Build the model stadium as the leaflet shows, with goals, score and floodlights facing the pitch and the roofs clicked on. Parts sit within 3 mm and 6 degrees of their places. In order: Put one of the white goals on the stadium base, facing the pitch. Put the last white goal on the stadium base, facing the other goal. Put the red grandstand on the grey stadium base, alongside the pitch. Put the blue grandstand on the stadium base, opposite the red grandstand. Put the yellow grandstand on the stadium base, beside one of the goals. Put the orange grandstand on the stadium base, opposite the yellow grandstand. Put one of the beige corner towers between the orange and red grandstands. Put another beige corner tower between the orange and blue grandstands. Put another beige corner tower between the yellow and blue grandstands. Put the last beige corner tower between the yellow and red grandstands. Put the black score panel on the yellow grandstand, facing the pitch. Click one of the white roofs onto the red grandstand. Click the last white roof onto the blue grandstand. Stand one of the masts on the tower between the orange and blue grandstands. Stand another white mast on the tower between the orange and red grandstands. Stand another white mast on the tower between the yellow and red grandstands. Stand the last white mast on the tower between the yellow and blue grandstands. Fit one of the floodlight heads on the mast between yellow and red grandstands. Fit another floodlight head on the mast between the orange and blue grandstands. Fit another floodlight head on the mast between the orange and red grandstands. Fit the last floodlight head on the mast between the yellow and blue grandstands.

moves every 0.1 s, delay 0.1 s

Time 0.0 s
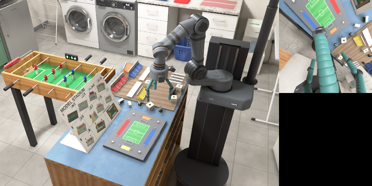C536 R524732560499600500407499537128e573630580

hold
B500500498
B500500493
B500500487
B500500480
B500500473
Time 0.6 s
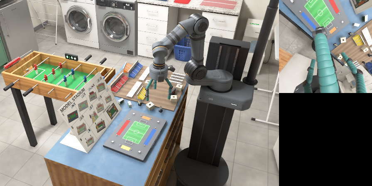C536 R523732562499600500408499539128e573630581

B500500466
B500500460
B500500454
B500500449
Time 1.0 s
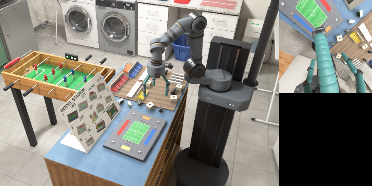C536 R520732572500600500412500547128e571630587

B500500443
B500500438
B500500434
B500500430
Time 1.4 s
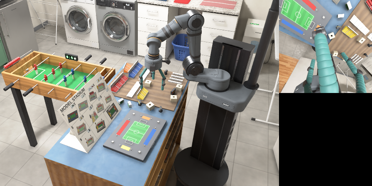C536 R518732590500600500421500562128e570630596

B500500426
B500500422
B500500420
B500500418
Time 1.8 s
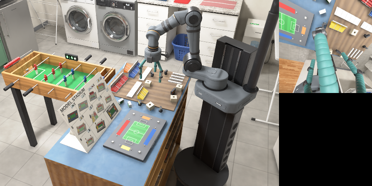C536 R519732614500600500437500577128e571630608

B500500416
B500500415
B500500415
B500500415
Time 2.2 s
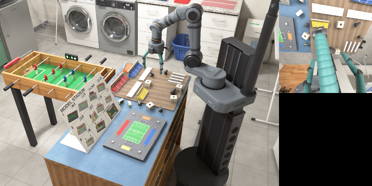C536 R526732640500600500458500591128e575630621

B500500415
B500500416
B500500418
B500500420
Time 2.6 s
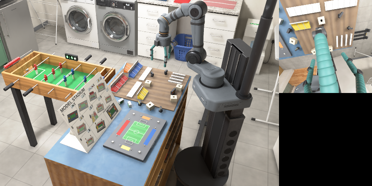C536 R540732663500600500482500598128e583630633

B500500423
B500500426
B500500430
B500500434
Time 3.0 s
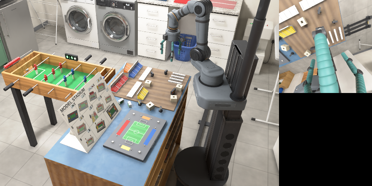C536 R558732681500600500505500600128e592630641

B500500439
B500500444
B500500449
B500500454
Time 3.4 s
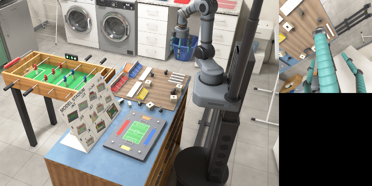C536 R575732692500600500524500597128e601630647

B500500460
B500500467
B500500474
B500500480
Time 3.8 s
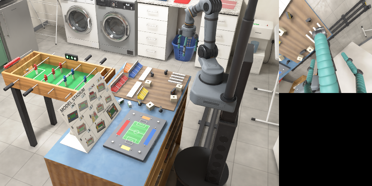C536 R587732698500600500536500593128e607630649

B500500487
B500500494
hold
hold
